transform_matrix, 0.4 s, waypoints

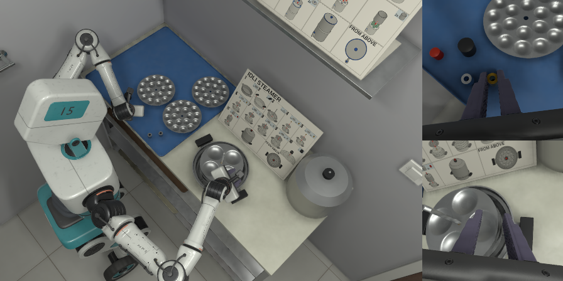R 537 -334 985, 60 24 -77, -6 -94 -34, 38. L 384 230 870, 35 45 -82, 80 -60 1, 17. Base. Camera 55 -707 2394, 31 35 -88, 82 -57 6
right matrix: 0.801 -0.064 0.595 0.537 -0.251 -0.939 0.236 -0.334 0.543 -0.339 -0.768 0.985; gripper: 0.038
left matrix: 0.491 0.798 0.349 0.384 0.657 -0.603 0.453 0.230 0.572 0.007 -0.820 0.870; gripper: 0.017
base: 0.000 0.000 0.000

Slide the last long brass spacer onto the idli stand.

right matrix: 0.801 -0.066 0.596 0.536 -0.252 -0.939 0.235 -0.334 0.544 -0.338 -0.768 0.984
left matrix: 0.491 0.798 0.348 0.385 0.652 -0.602 0.460 0.226 0.577 0.001 -0.817 0.901; gripper: 0.000
